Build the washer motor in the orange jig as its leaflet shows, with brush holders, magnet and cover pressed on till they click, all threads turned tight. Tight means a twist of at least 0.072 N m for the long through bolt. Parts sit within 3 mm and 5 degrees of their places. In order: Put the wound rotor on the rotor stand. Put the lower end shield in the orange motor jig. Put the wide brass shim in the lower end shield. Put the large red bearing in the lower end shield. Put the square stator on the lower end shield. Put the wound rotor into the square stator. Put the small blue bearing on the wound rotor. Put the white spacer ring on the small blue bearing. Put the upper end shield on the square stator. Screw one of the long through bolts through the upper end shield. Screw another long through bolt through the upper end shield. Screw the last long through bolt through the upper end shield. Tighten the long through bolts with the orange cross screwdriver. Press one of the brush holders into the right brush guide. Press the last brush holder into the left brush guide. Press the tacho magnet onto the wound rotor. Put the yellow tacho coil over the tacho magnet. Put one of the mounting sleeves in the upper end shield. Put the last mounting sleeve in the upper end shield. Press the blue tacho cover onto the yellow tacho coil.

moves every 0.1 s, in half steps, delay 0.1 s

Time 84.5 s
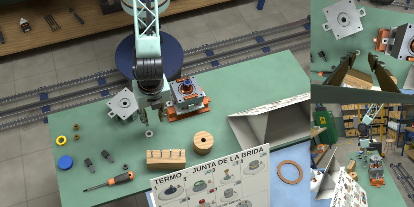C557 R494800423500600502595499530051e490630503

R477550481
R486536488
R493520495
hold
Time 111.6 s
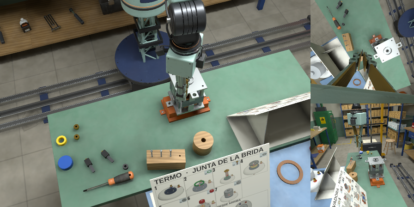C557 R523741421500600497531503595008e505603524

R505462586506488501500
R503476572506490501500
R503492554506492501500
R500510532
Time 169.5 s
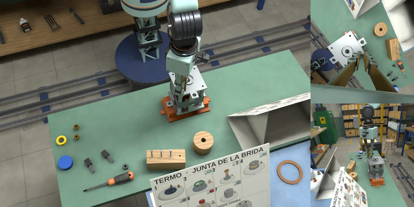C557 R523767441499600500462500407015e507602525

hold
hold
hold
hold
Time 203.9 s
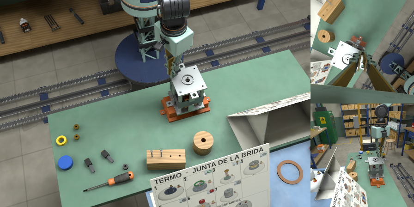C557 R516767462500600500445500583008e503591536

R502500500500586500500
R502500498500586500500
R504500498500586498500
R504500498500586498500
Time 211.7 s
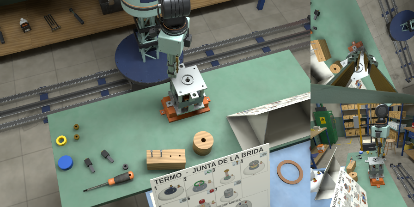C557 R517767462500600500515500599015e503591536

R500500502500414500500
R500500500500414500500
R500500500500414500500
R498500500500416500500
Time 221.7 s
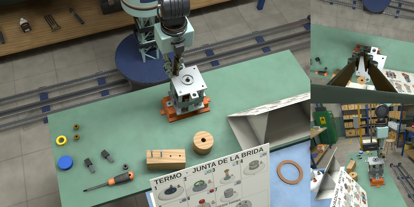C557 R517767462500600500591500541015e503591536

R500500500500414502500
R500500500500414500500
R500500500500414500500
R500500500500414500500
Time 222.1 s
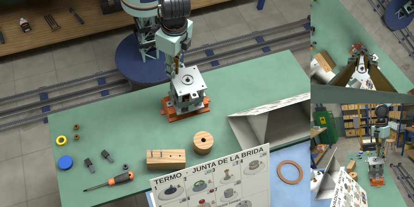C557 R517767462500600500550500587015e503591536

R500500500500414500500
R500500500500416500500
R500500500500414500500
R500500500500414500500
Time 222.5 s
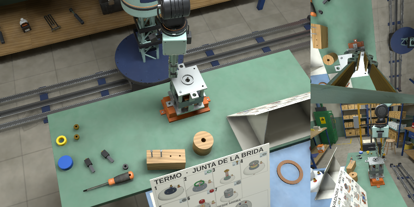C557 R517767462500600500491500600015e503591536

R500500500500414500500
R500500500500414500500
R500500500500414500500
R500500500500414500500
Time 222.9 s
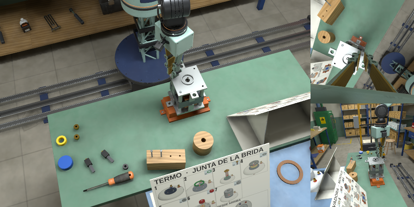C557 R517767462500600500434500575015e503591536

R500500500500414500500
R500500500500414500500
R500500500500422500500
R500500500500452500500
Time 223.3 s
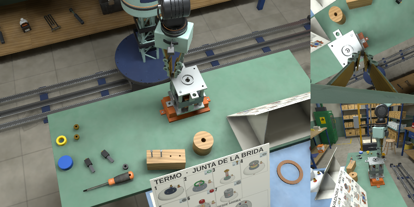C557 R517767462500600500403500523015e503591536

hold
hold
R500500500500502500485
hold
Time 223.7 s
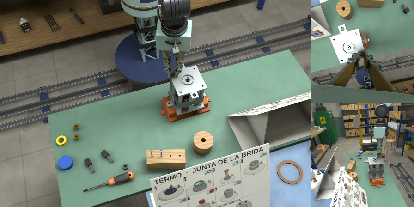C557 R517767462500600500400500510015e503591536

hold
hold
hold
R502500500500522500500
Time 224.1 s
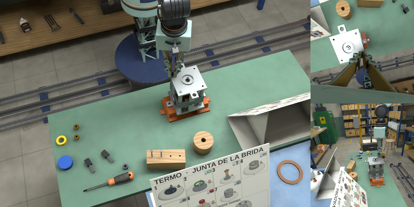C557 R516767462500600500400500510008e503591536

R502500500500554500500
R502500500500578500500
R502500500500586498500
R502500500500588500500
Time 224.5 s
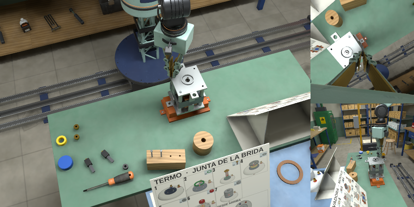C557 R516767462500600500412500548008e503591536

R502500500500588500500
R502500500500588500500
R502500500500588498500
R504500500500586498500
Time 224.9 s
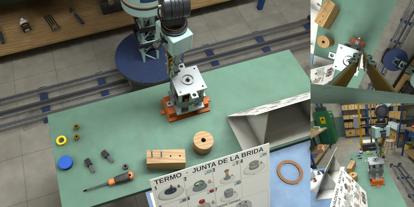C557 R516767462500600500456500590008e503591536

R504500500500586500500
R504500498500588500500
R504500498500588498500
R504500498500588498500
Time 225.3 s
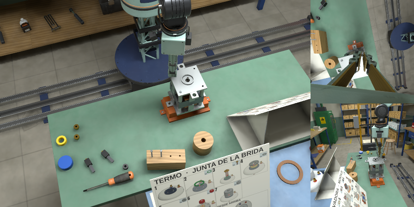C557 R516767463500600500525500597008e503591536

R504500498498586498500
R504500498498586500500
R504500498498586498500
R503500496500588498500
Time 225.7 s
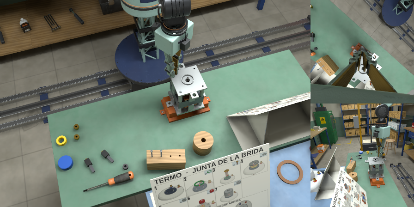C557 R516767463499600500571501571008e504591536

R501500496500588498500
R501500496500588498500
R501500496498588498500
R501500496498588500500
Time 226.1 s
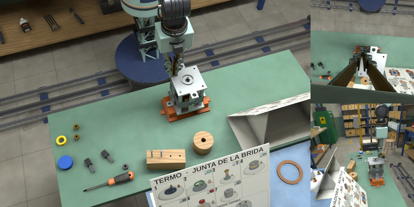C557 R516767463500600500600500508008e503591536

R501500496498586500500
R501500496500586498500
R501500496498586498500
R501500496498588500500
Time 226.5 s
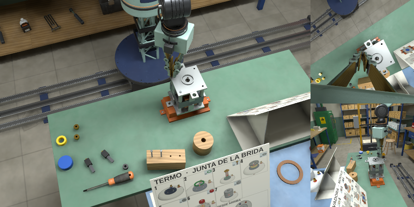C557 R517767463500600501586500449008e503591536

R501500496498588500500
R500500496500586498500
R500500496500586498500
R500500498498588500500
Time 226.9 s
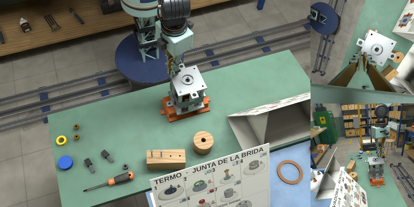C557 R517767463501600501547500412008e503591536

R500500498498588502500
R500500498498588500500
R500500498500586498500
R500498498500586500500
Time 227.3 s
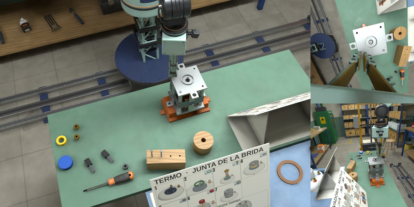C557 R517767462500600500479500402008e503591536

R500498498500586500500
R500498498500586500500
R500498500498586500500
R500498500498586500500
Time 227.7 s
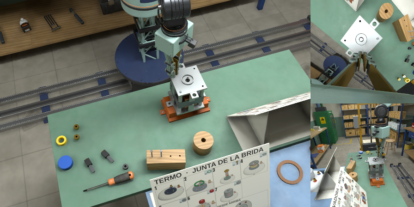C557 R517767462500600501431500427008e503591535

R500498500500578500500
R500498500500548500500
R500498500500518500500
hold
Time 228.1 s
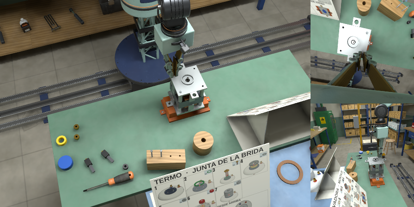C557 R516767462500600500407500464008e503591536

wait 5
R502496500500500500510
R502496500500500500507
hold
hold
hold
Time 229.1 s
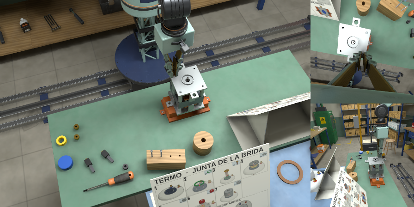C557 R516767462500600500407500464008e503591536

hold
R500502500500492500500
R498502500500462500500
R498500500500432500500
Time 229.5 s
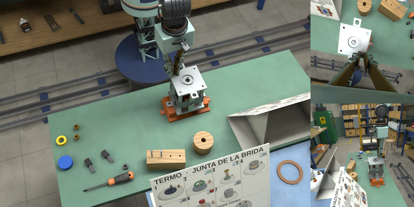C557 R517767462500600500408500460015e504591536

R500500500500416500500
R500500500500414500500
R500500500500414500500
R500500500500414500500
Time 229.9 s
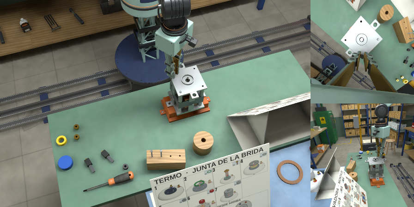C557 R517767462500600500453500412015e503591536

R500500500500414500500
R500500500500414500500
R500500500500414500500
R500500500500414500500
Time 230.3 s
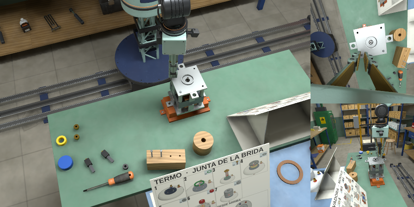C557 R517767462500600500505500400015e503591536

R500500500500414500500
R500500500500414500500
R500500500500414502500
R500500500500414502500
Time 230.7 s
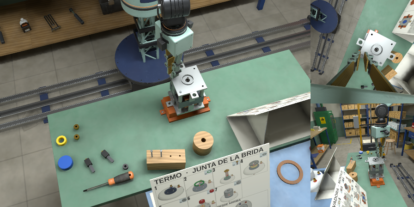C557 R517767462500600500568500427015e503591536

R500500502500414500500
R500500500500414500500
R500500500500416500500
R502500500500414500500
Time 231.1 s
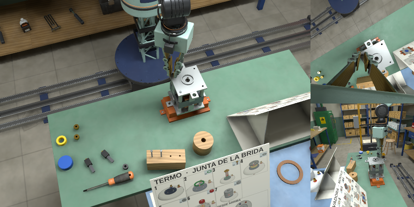C557 R517767462500600500596500473015e503591536

R500500500500414500500
R500500500500414500500
R500500500500414500500
R500500500500414500500
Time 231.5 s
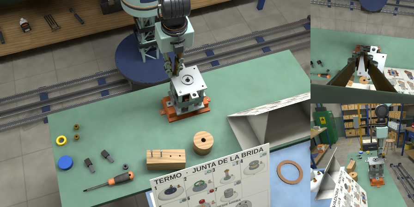C557 R517767462500600500594500534015e503591536

R500500500500416500500
R500500500500416500500
R500500500500414500500
R500500500500414500500
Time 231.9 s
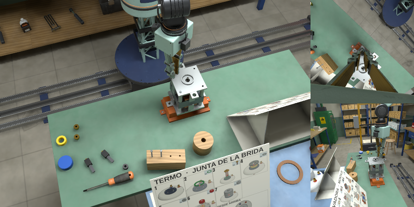C557 R517767462500600500557500582015e503591536

R500500500500414500500
R500500500500414500500
R500500500500414500500
R500500500500414500500
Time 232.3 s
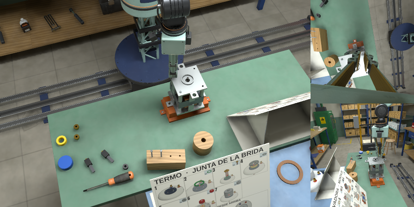C557 R517767462501600500498500600015e503591536

R500500500500414500500
R500500500500414500500
R500500500500414500500
R500500500498414500500
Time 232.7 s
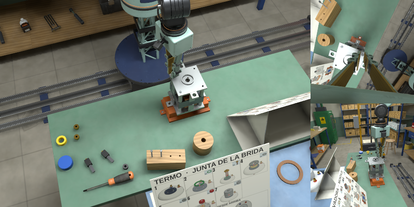C557 R517767462500600500440500580015e503591536

R500500500498414500500
R500500500500416500500
R500500500500416500500
R500500500500436500500
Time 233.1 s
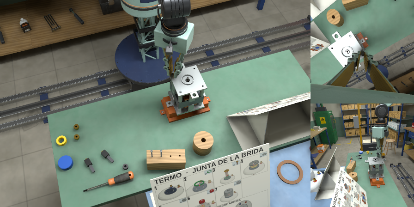C557 R517767462500600500405500531015e503591536

R500500500500468500500
R500500500
hold
hold
hold
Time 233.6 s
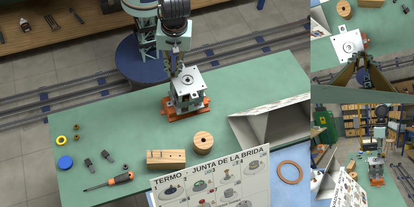C557 R517767462500600500400500509015e503591536

hold
R500502500
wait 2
R500500500500500500485
hold
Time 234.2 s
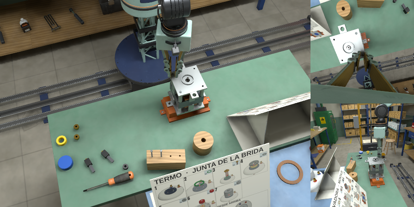C557 R517767462500600500400500510015e503591536

hold
hold
hold
R502500500500522500500
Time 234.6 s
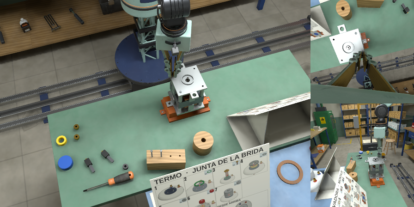C557 R516767462500600500400500510008e503591536

R502500500500554500500
R502500500500578500500
R502500500500586500500
R502500500500588500500
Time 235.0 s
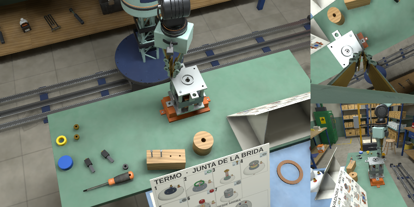C557 R516767462500600500409500541008e503591536

R502500500500588500500
R502500500500588500500
R502500500500586500500
R502500500500586498500
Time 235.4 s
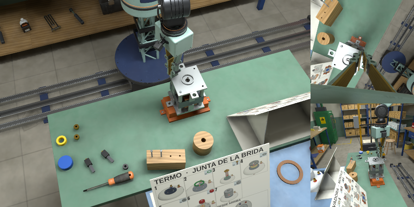C557 R516767462500600500450500586008e503591536

R504500500500586498500
R504500498500588500500
R504498498500588500500
R504498498500586500500
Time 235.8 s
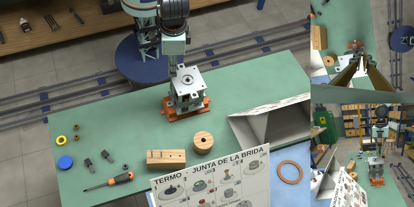C557 R516767463500600500509500600008e503591536

R502498498498586498500
R504498498498588498500
R502498498498588498500
R502498498500588498500
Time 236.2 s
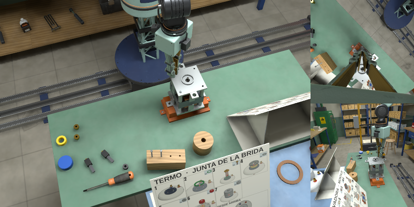C557 R516767463499600500565501576008e503591536

R502498498500586500500
R502498498500586500500
R502498498500586498500
R502498498500588498500
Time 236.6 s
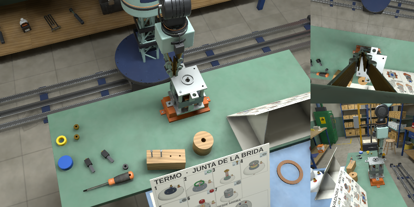C557 R516767463499600500597501524008e504591536

R502498498498588500500
R502498498498588500500
R502498498500586500500
R502498498500588498500
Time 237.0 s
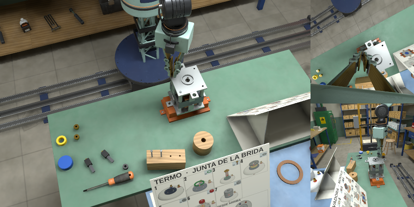C557 R516767463499600500590500456008e504591536

R502498498498588500500
R500498498498588500500
R500498498500586500500
R500498498500586498500
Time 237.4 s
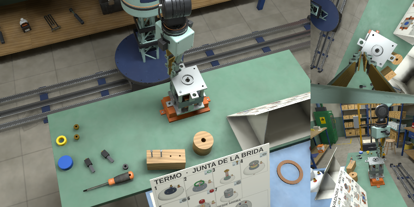C557 R517767463499600500554500416008e504591536

R500498498498588500500
R500498498498588500500
R502500498500586500500
R502500498500586500500
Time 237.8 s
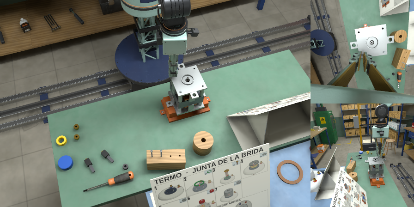C557 R516767463500600500494500400008e503591536

R500500498498586500500
R500500498498586500500
R500500500500586500500
R500498500500588500500
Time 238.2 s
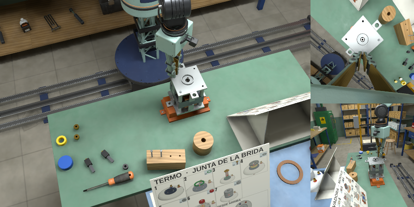C557 R517767462500600500432500427008e504591536

R500500500500578500500
R500500500500548500500
R500500500500518500500
hold
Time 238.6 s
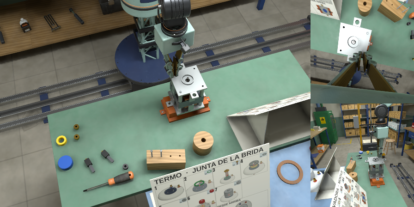C557 R517767462500600500407500464008e503591535

hold
R500500502500500500510
R500500502500500500507
hold
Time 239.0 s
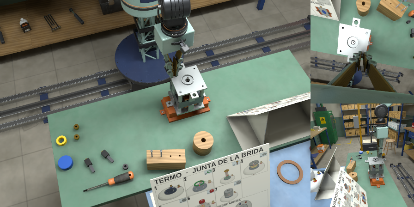C557 R517767462500600500407500464008e503591536

hold
R500500500500492500500
R500500500500462500500
R500500500500432500500
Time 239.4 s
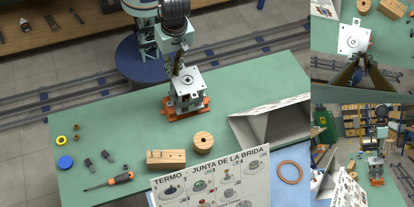C557 R517767462500600500407500463015e503591536

R500500500500416500500
R500500500500414500500
R500500500500418500500
R500500500500446500500
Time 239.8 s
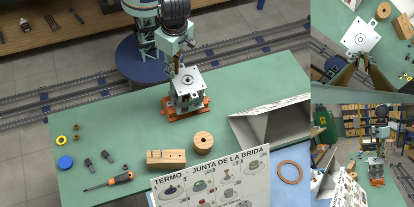C557 R517767462500600500440500420015e503591536

R500500500
hold
hold
R500500500500500500485
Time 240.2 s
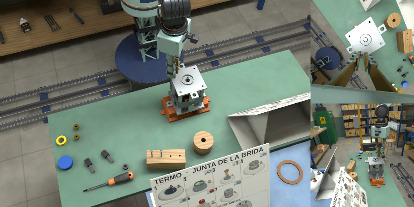C557 R517767462500600500460500408015e503591536

hold
hold
hold
R500500498500516500500
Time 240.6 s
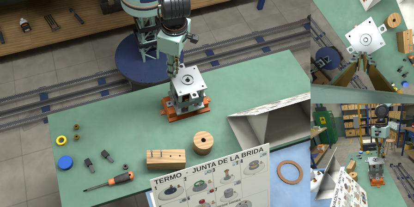C557 R517767462500600500461500408008e503591536

R500500498500548500500
R500500500500574500500
R500500500500586500500
R500500500500586500500
